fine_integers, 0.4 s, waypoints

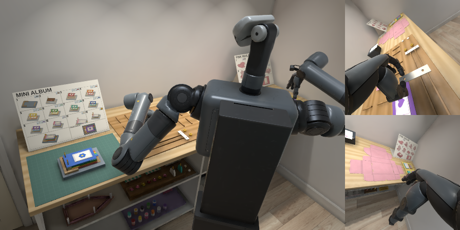R 538 -282 338, 0 0 -100, 100 0 0, 96, tips 17 -13 122, 29 106 123, 6 107 125, -18 107 121. L 332 406 94, 0 0 -100, -83 56 0, 6, tips 17 -30 108, 25 -60 109, 6 -45 64, -14 -42 57. Base. Camera -700 115 847, 84 15 -52, 21 -97 7
53778,-28195,33831,-22202,-22198,-14,9600,1683,-1269,12194,2906,10595,12350,560,10699,12462,-1797,10678,12108,33172,40603,9424,14784,-27680,-13,611,1739,-2957,10776,2510,-5966,10889,560,-4470,6368,-1351,-4244,5698,0,0,0

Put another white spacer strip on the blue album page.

53801,-28188,33820,-22207,-22201,-10,9600,1682,-1267,12195,2905,10594,12350,560,10698,12462,-1797,10676,12109,23699,51987,9543,14688,-27734,-53,0,1850,-3639,10523,2510,-5361,10585,560,-4472,6358,-1340,-4249,5689,-1,2,1
